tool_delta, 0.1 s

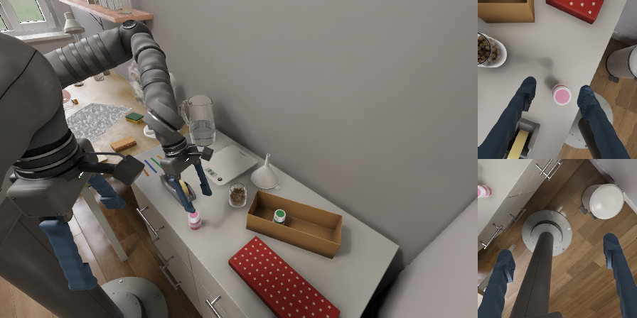R -214 342 208, 0 100 0, 9 0 -100, 124. L -106 531 451, 27 95 -17, -54 0 -84, 60. Camera 657, 2 64 77, 100 -2 0

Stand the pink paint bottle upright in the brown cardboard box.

R500500500 L475514513499494503500
